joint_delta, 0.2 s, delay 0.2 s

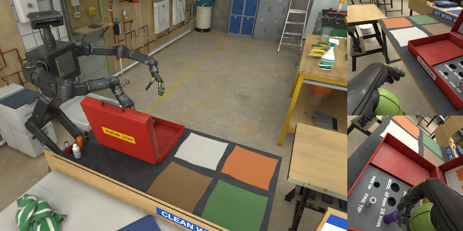R joints 86 21 -100 87 48 -80 95, 585 -81 113, 3 -2 -100, 93 -35 3, 7, tips 15 35 124, 24 57 125, 6 59 125, -10 43 56, -22 42 51. L joints 77 39 -82 55 122 -50 -5, 642 189 149, -19 -58 -79, -96 29 2, 96, tips 15 12 123, 21 -106 124, 4 -106 125, -13 -107 122, -28 -104 102. Torso joints 429. Base. Camera 1242 -1271 996, -24 79 -56, 95 30 1

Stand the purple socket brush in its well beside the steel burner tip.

R497500499498497502501493t499510497i499496499m500494498r500500500l500500500 B500500500
